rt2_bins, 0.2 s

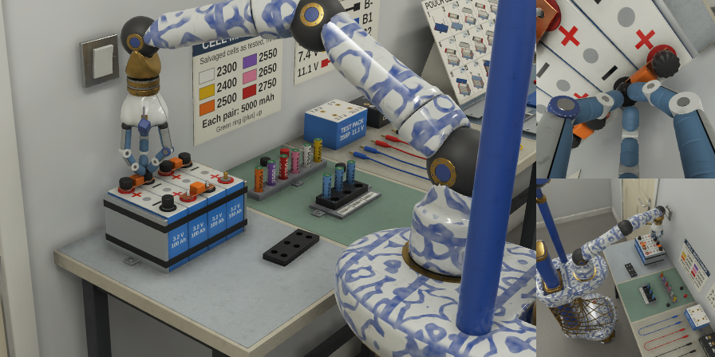R 648 120 149, 0 0 -100, 96 28 0, 11, tips 0 -11 144, 16 1 146, -8 11 145. Base. Camera -503 1179 853, 57 -70 -43, -77 -63 2

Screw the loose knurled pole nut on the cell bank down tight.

0 128 128 129 128 128 152 223 128 128 128 128 128 128 128 128 128 128 128 128
